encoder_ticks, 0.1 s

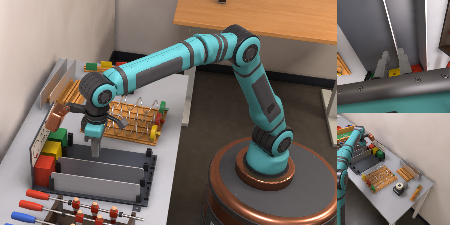R joints -54 27 68 0 85 44, 565 698 922, 0 0 -100, -17 99 0, 20. Base. Camera 51 1907 2013, 20 -79 -58, -95 -30 9
1433,2350,2826,2051,3013,2551,20,0,0,2048

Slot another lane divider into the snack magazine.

1463,2337,2796,2051,3056,2606,20,0,0,2048
